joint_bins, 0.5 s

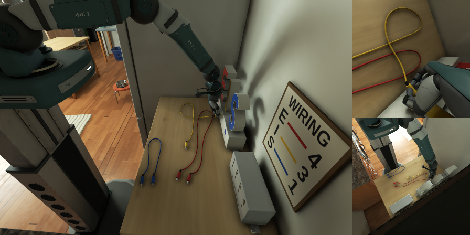R joints -21 77 63 23 -81, 672 201 30, 35 -50 -79, -1 84 -54, 0, tips 19 36 106, 19 56 108, 7 45 63. Torso joints 869. Base. Camera 503 -454 541, -5 78 -62, 100 5 -3

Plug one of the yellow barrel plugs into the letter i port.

127 120 151 111 127 0 128 128 128 128 128 128 128 128 128 128 128 128 128
